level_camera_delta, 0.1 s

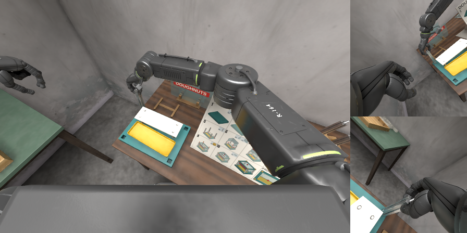R -183 475 433, 1 100 2, -90 0 43, 14, tips 13 25 104, 20 51 105, 6 51 105, -8 36 47, -18 35 42. L -407 280 270, 0 100 0, -42 0 -91, 16, tips 12 -25 104, 20 -54 105, 5 -54 105, -8 -34 55, -18 -33 50. Base. Head 0 58. Camera 667, 0 85 52, 100 0 0

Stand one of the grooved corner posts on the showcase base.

R500505499500500500486t502520493i498489496m499491496r500499500l501499501 L500500500500500500501t500501500i499500500m500500500l500500500 B500500500
